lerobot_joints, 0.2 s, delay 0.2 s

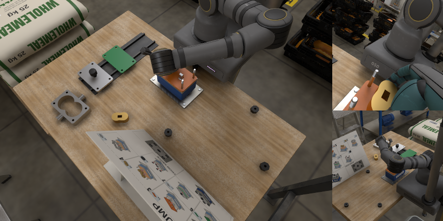R joints -79 76 -89 116 42 106 149, 300 16 969, -3 -33 -94, -100 3 2, 55, tips 12 4 104, 18 72 105, 3 72 105. Torso joints 588. Base. Camera 668 361 1603, -30 -32 -90, -69 72 -2
{"j1.pos": -78.6, "j2.pos": 76.4, "j3.pos": -88.9, "j4.pos": 115.9, "j5.pos": 42.2, "j6.pos": 105.6, "j7.pos": 148.7, "grip.pos": 68, "thumb_x.pos": 12.3, "thumb_y.pos": 4.5, "thumb_z.pos": 104.4, "index_x.pos": 17.6, "index_y.pos": 72.0, "index_z.pos": 105.4, "middle_x.pos": 3.1, "middle_y.pos": 72.3, "middle_z.pos": 105.3, "t1.pos": 588.1, "forward.pos": 0.0, "left.pos": 0.0, "turn_left.pos": 0.0}

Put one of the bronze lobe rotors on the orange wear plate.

{"j1.pos": -78.5, "j2.pos": 77.1, "j3.pos": -87.3, "j4.pos": 116.2, "j5.pos": 43.8, "j6.pos": 104.5, "j7.pos": 149.3, "grip.pos": 50, "thumb_x.pos": 13.9, "thumb_y.pos": 31.5, "thumb_z.pos": 100.4, "index_x.pos": 17.3, "index_y.pos": 55.5, "index_z.pos": 104.2, "middle_x.pos": 3.4, "middle_y.pos": 62.4, "middle_z.pos": 104.2, "t1.pos": 588.2, "forward.pos": 0.1, "left.pos": 0.0, "turn_left.pos": 0.0}
